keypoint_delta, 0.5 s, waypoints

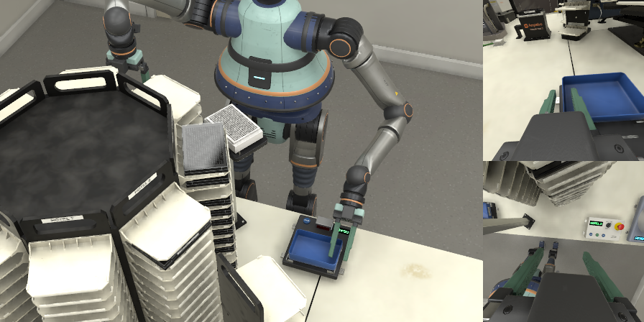R -330 1120 1288, 0 100 0, -94 0 34, 80. L 212 1502 1023, -29 50 -82, -94 1 34, 30. Camera 1555, -3 73 68, 100 4 0

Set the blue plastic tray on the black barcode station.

R500500500 L512431535453502519546501485
